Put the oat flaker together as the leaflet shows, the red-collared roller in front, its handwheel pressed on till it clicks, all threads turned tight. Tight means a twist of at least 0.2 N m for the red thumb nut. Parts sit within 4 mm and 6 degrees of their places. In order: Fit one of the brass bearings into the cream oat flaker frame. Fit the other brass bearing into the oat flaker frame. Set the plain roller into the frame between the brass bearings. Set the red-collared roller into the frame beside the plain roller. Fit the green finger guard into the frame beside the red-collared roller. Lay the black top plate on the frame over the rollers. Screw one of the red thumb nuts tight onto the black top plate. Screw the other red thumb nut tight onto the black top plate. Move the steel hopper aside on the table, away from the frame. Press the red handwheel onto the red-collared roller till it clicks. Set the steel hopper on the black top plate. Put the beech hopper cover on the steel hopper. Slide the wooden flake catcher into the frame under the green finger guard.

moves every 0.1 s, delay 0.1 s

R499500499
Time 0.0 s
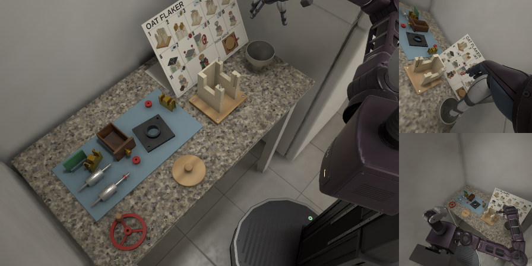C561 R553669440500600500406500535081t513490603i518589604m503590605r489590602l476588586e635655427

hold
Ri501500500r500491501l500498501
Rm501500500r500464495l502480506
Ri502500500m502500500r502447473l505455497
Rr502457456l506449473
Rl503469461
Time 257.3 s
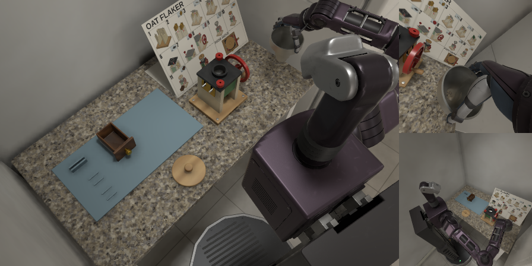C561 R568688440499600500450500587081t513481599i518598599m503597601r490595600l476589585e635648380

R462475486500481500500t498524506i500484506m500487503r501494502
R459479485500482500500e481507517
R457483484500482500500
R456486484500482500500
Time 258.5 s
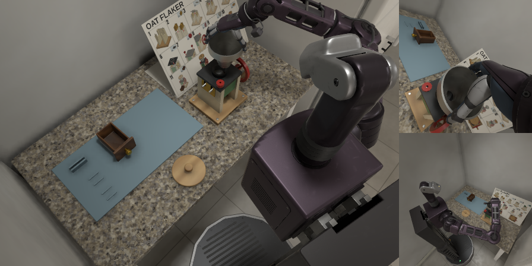C561 R517681423499600499404499528081t513481599i518598599m503597602r490594600l476589585e602656400

hold
R500500498
hold
hold
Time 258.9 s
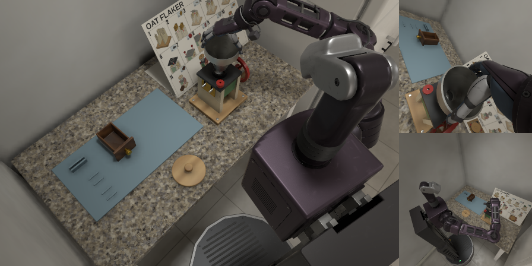C561 R517683422498600499403499525081t513481599i518598599m503597602r490594600l476589585e602656400

R499503499
R499507498499500501500
R500508498
R500506499
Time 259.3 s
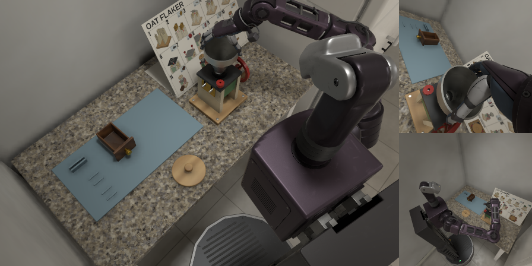C561 R517685422497600498403498525081t513481599i518598599m503597602r490594600l476589585e602658400

R499504499
R499504498
hold
hold
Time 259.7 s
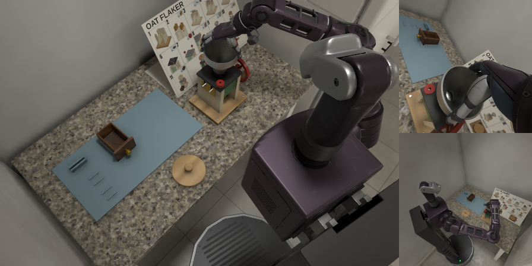C561 R517687422497600498403498526081t513481599i518598599m503597602r490594600l476589585e602659399

R500499499
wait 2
R499503498
R499506498
R500507498
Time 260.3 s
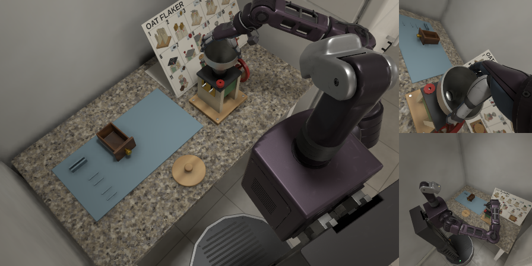C561 R517688422497600498403498526081t513481599i518598599m503597602r490594600l476589585e603659399

R500506499
hold
hold
R499500498
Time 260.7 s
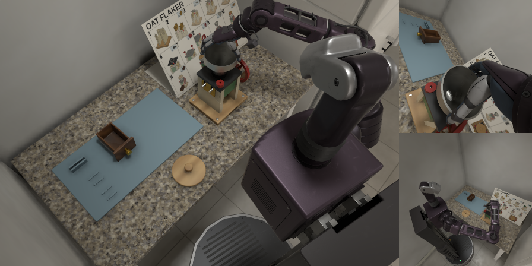C561 R517690422497600498403498526081t513481599i518598599m503597602r490594600l476589585e603660399

hold
Rt499517505i499489504m500490502
Rt499505502i500496502m500497501r500498501
Rt500499499i500501499m500501499r500501499l500501499
Rt501497498i500503498m500503498r500503498l500503498
R499500499t502495497i500504497m500505497r500505497l500505496
Rt498491491i500510491m500510491r501512491l499512490
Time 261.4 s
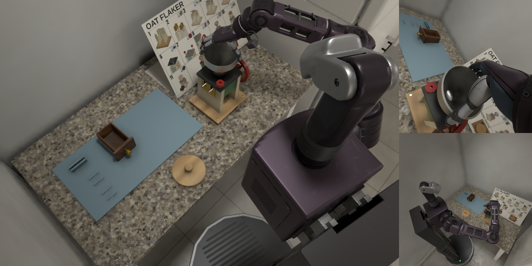C561 R517690422497600498403498526081t515477597i518602597m503600600r489597598l476592583e603660399

Rt496492491i500507494m500509492r500509493
Rt498496496i500504497m500505495r500508493
Rt500500501l499504496
Rt501501502i500499501r500502499l499503496
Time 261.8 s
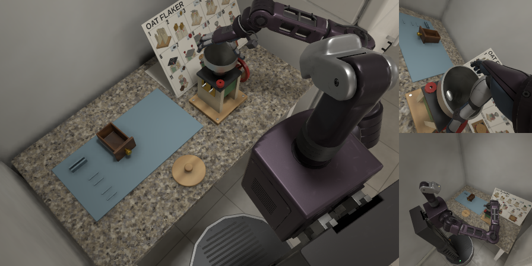C561 R517690422497600498403498526081t512470590i518609591m503608593r490608590l475601574e603660399

hold
hold
R500483499
R501468499
R500473499
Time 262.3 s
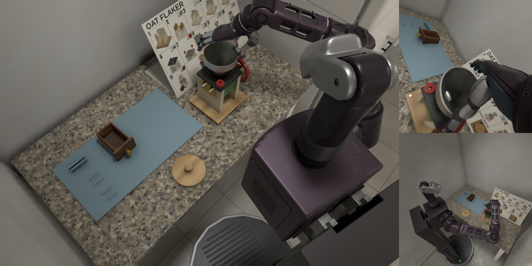C561 R517684422497600498403498526081t513471591i518608592m503608593r490609590l475602574e602658400

hold
hold
R500499499
hold
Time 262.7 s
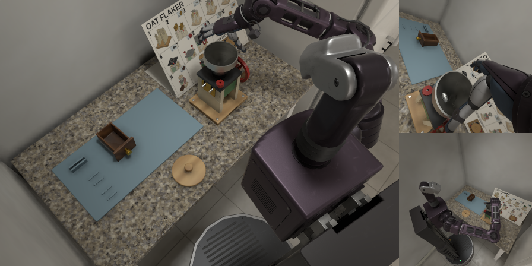C561 R517682422497600498403498526081t513471591i518608592m503608593r490609590l475602574e602657400

Rt500502502i500498503m500499501r500498500
Rt500507506i501492507m501495505r500480507l500495504
Rt501513509i502486510m502488509r500444500l502467515
Rt502515509i502485509m502484510r501434478l506439501
Rt500512507i501489506m501486508r502451462l506440472
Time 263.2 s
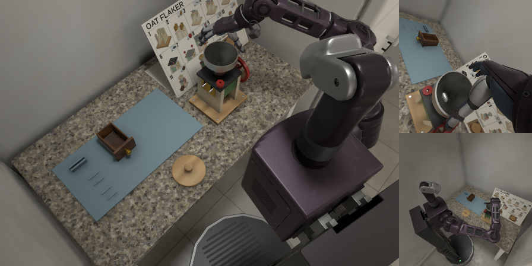C561 R517682422497600498403498526081t513480598i519598600m504600600r489568596l477581588e602656400

Rl503467463
Ri500497501r501495483l501492475
Rm500499500
R498498496t500504501i500496501m500496500l501500497
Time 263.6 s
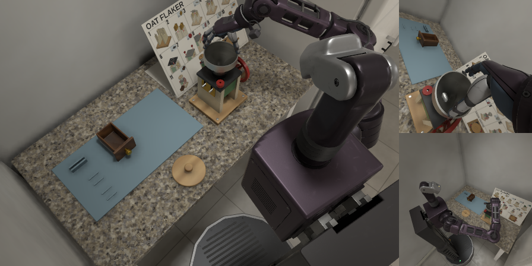C561 R517682422497600498403498526081t513489603i520589604m505589606r491534558l482533552e602656400

R494491484500495500500e498493502
R489485470501490500500t500507501i500494501m500495500r500500499e496486504
R485492458501487500500m500495500e493489504
R483506453500487499500t500505501m500499500l500500499
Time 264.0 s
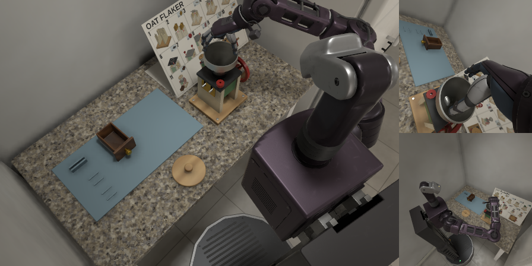C561 R514678415498600499401498517076t513495604i520583605m505585605r491534556l482533551e600653401

R483517452500487499500t500515501i500493501m500494500r500500498l500500498
R483522453500487500500t500504500i500496500m500495500r501500500l500499500
R484523454500486500500i500497500r500500501
R484525454500486500500t500500499i500493499m500495500r500500501l500500501
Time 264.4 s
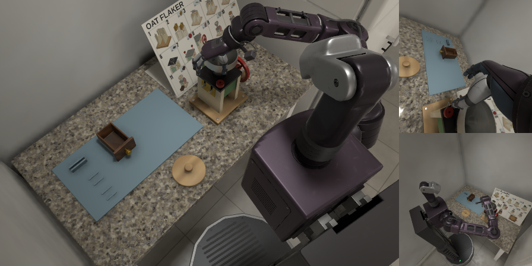C561 R507685396499600498400499498061t513504605i520578606m505579605r492534555l482533550e594658402

R484527456500487500500i500497500m500495500
R484528457500487500500t500504500i500496500m500495500
R484530458501487500500t500505500i500495500m500495500
R485531459501487500500i500496500m500495500
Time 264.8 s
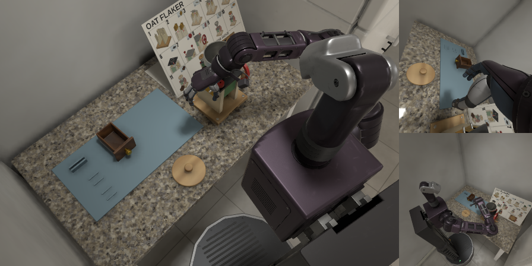C561 R500696378499600499402499479055t513506605i520573606m505573605r492534556l482533550e585666401

R486532459500487500500t500504500i500496500
R487533461500487500500t500508500i500497500m500496500r500500499l500500499
R487536463500487500500t500501500i500500499m501499500r500500499
R487538465501487500500t500510499i500495500m500494499r500500499
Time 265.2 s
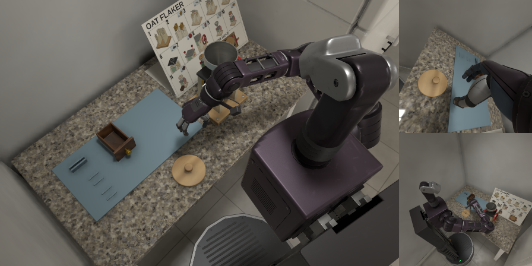C561 R495710362500600499408499461043t513512605i520568606m505568605r492534555l482533550e575676397

R489541469501486500500t500498500i500501500m500501500r500500501l501500500
R491541474500487500500i500501500m500501500r500500501
R495531484500491500500
R498518492500495500500
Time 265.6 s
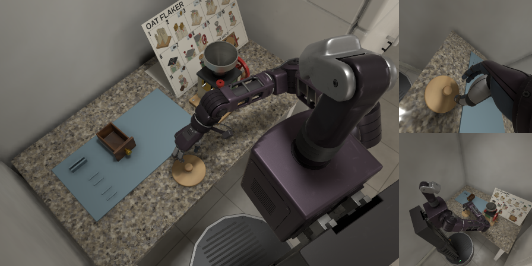C561 R490727351500600500417500445043t513512605i520568605m505568605r492534556l482533550e569684392

R499507498
hold
hold
hold
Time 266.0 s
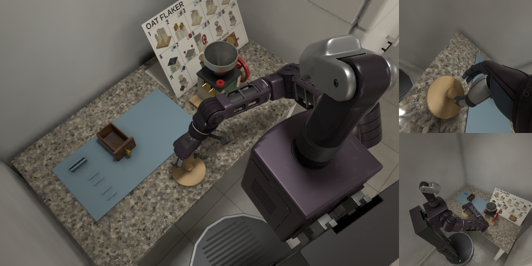C561 R490730350500600500418500442044t513511605i520568605m505568605r492534556l482533550e569685391

R500511499
R500522499
R500526499
R500524500
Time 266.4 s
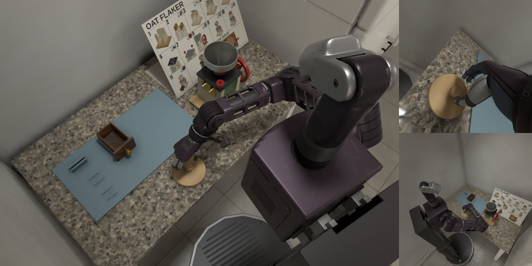C561 R490737350500600499418500443044t513511605i520568605m505568605r492534556l482533550e569688389

R500518500
R499511499
hold
R499501499
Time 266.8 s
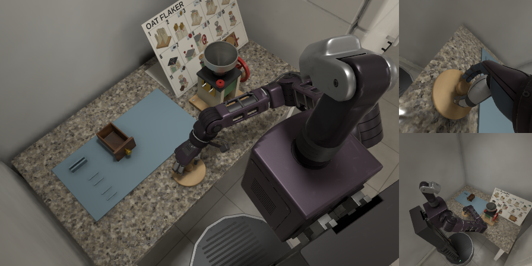C561 R490742350500600500418500443044t513511605i520568605m505568605r492534556l482533550e569690388

hold
Rt500505500i500495500m500495500
hold
Rt500505500i500495500m500495500
Rt500505500i500495500m500495500
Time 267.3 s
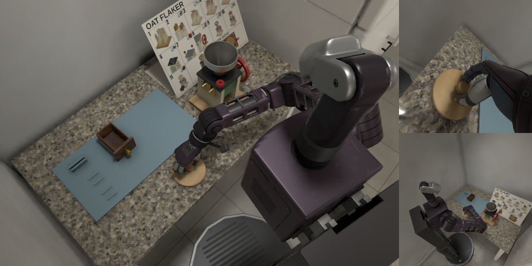C561 R490742350500600500418500443035t513515605i520563605m505563605r492534556l482533550e569690388

Ri500495500m500495500
Rt500504500i500496500m500495500
Rt499505500i500496500m500495500
Ri500496500m500495500
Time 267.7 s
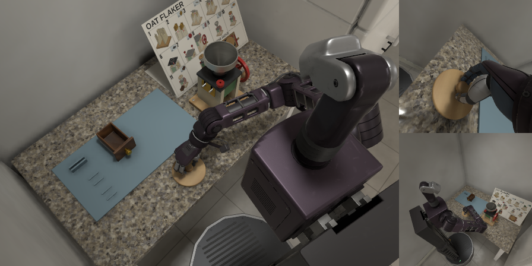C561 R490742350500600500418500443025t513520605i520558605m505557605r492534556l482533550e569690388

Rt499500500i500496500m500495500
Ri500495500m500500499
Rt501508498i500498499m500497498r500500499
Rt502516496i499497499m500495498r500500498l500500498
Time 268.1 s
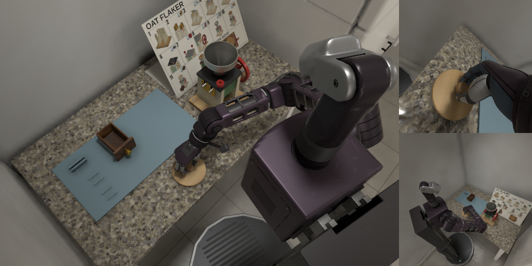C561 R490742350500600500418500443023t512519605i520555605m505555605r492534555l482533550e569690388

Rr500500497
Rt501513497i499496499
Ri499495498m500494498r500500498l501500498
Rr500500498
Rr500500498l500500498
hold
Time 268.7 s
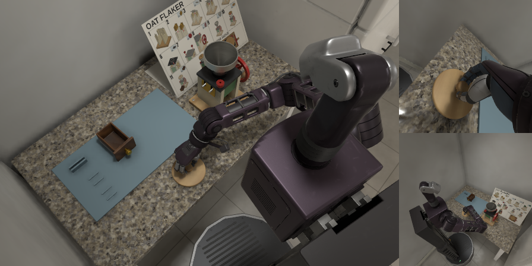C561 R490742350500600500418500443021t513522604i520556605m505555605r492533551l482533546e569690388

Rr500500498l500500498
R500497499
R500492499
R499482499t500512497i500495499r500501498l500501499e498490508
R499470499
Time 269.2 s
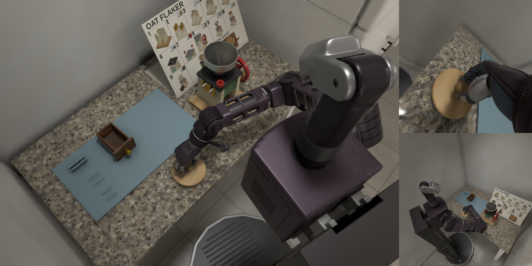C561 R490738350500600500418500443021t513522604i520556605m505555605r492534549l482533544e569688389

R499470499l500501499
R499479499t501514496i499493498m500493497r499501499l500501499
R500490499t501516495m499492497
Rt501517495i499492498
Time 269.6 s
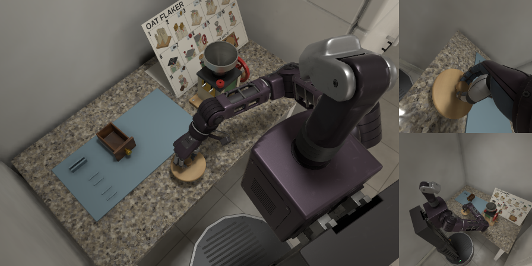C561 R490729350500600500418500443020t513522604i520556605m505555605r491535547l482535543e569684392

Rr500501499
R499500499m500492497
hold
R500487500500503500500
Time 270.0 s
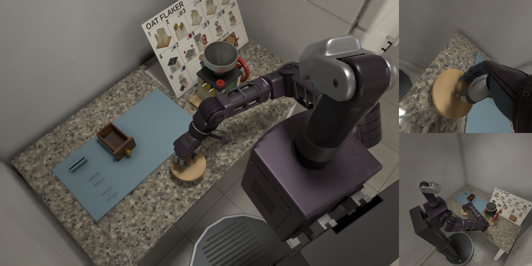C561 R490729350500600500418500443020t512523604i521556605m505555605r492536547l482535543e568684392

R501465504501508500500
R503448509501512500500
R506445515500513500500
R508447522500513500500
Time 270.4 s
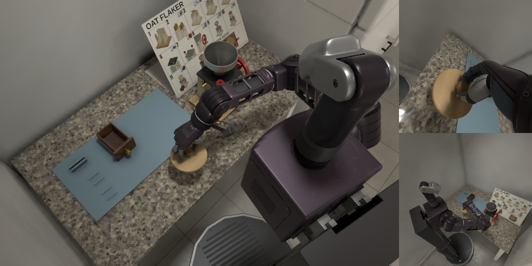C561 R491711354500600500411500455020t512523604i521556605m505555605r492536547l482535543e570677396

R509450528500513500500
R511453532500513500500e517459517
R513457536500513500500e523459515
R514460540500513500500e527464511
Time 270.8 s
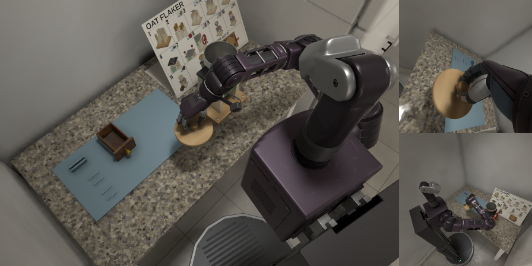C561 R496692368499600501404499473020t512523604i521556605m505555605r492536547l482535543e578662403

R515464542500513499500
R515467545500513499500e528471504
R516470546501513500500e529471501
R517474549501513500500e529476499
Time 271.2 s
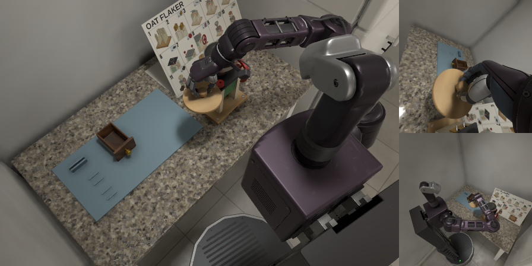C561 R503678386500600500400500491020t512523604i521556605m505555605r492536547l482535543e589650404

R518478550500514500500e525484497
R518482551500513500500e523491496
R518486553501513500500e520491496
R518497551501513500500e516497496
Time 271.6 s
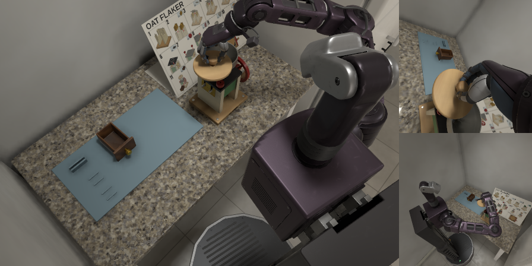C561 R511671408499600500400499510020t512523604i521556605m505555605r492536547l482535543e599645403

R517510549501514500500
R513517537501511500500
R506516518501507499500
R501509503t502516495r500501500
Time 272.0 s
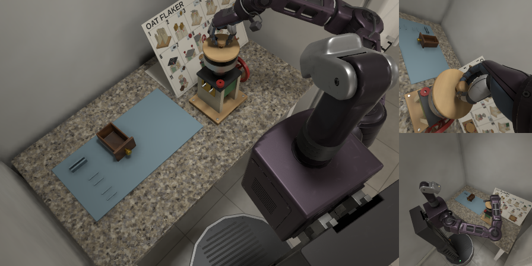C561 R517676423500600501403500525020t512523604i521556605m505555605r492536547l482535543e602647401

hold
R499500498
hold
hold
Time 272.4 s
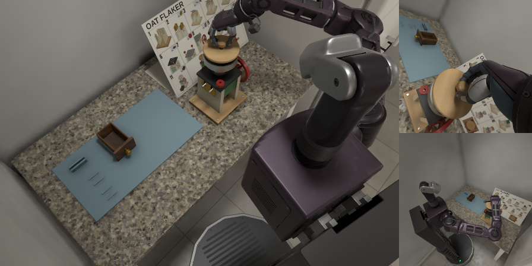C561 R517677424500600501403500526020t513523604i521556605m505555605r492536547l482535543e602647401

R500503497501500502500
R500506497i498491497
R501507497501500502500
R500505498
